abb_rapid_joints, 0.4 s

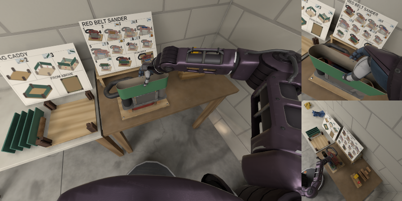R joints 92 30 -99 106 63 -47 73, 508 53 242, -13 32 -94, 93 37 0, 48, tips 13 8 105, 20 68 106, 5 68 106, -9 36 48, -19 34 44. Torso joints 723. Base. Head 2 56. Camera 123 1 633, 56 2 -83, 4 -100 0
MoveAbsJ [92.3,30.2,-98.8,105.9,63.4,-47.5,72.8], vmax, fine, tool0;
g_MoveTo 47.7;
Set_thumb [12.9,7.9,104.8];
Set_index [19.9,68.3,105.6];
Set_middle [5.3,68.3,105.7];
Set_ring [-8.7,35.8,48.3];
Set_little [-18.6,34.4,43.9];
Set_torso [723.2];
Set_base [0.0,0.0,0.0];
Set_head [2.2,55.6];

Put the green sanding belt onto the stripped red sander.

MoveAbsJ [90.5,30.0,-99.2,105.6,61.0,-46.9,73.5], vmax, fine, tool0;
g_MoveTo 31.1;
Set_thumb [13.9,28.0,101.7];
Set_index [19.0,58.8,103.9];
Set_middle [4.6,58.4,103.1];
Set_ring [-8.7,35.8,47.3];
Set_little [-17.6,35.4,42.9];
Set_base [0.0,0.1,0.0];
